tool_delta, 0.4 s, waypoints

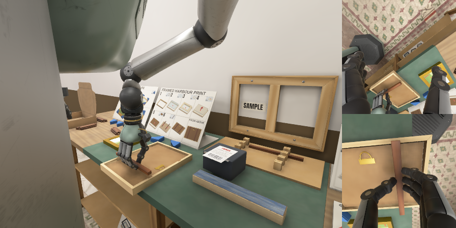R -136 314 571, -1 100 0, -70 -1 -72, 10, tips 0 -14 143, 23 14 146, 0 13 146, -23 14 146. L -430 177 626, -2 100 1, -3 -1 100, 126, tips 0 84 140, 23 -82 142, 0 -83 142, -23 -82 142. Base. Camera 368, -1 24 97, 100 2 0

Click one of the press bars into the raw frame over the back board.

R501499502500500500490t500526486i500484493m500484493r500484493 L500500500500500498500t500499500i500501500m500500500r500500500 B500500500
